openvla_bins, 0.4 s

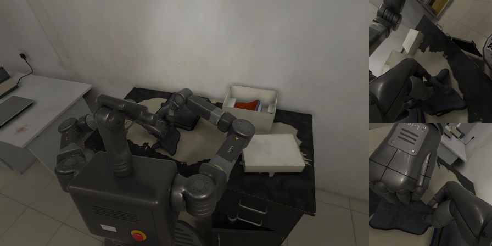R -96 17 1101, 5 76 65, -92 -21 32, 7, tips 15 23 124, 18 44 123, 6 45 63, -10 43 56, -22 42 51. L -117 76 1042, 20 54 82, -92 -18 35, 1, tips 14 -34 125, 16 -56 126, 7 -45 62, -11 -43 56, -22 -42 51. Base. Camera 870, -10 -71 -70

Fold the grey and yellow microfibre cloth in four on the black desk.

153 112 96 128 127 127 0 128 128 128 128 129 128 128 128 129 128 128 129 128 128 128 155 112 96 128 127 127 0 128 129 128 128 128 128 128 128 128 128 128 129 128 128 129 128 128 128
